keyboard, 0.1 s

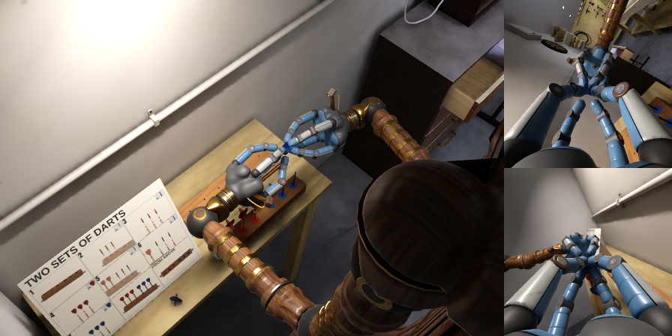R 150 1166 834, -87 -7 -49, -21 95 24, 6, tips 0 -13 179, 13 0 179, 0 13 179, -13 0 179. L 109 1167 796, 69 -3 72, 69 31 -65, 22, tips 0 21 179, 21 0 179, 0 -21 179, -20 0 179. Base. Camera 1431, 3 84 54, 100 -3 0

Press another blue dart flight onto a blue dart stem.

R> x6 L> d3 w3
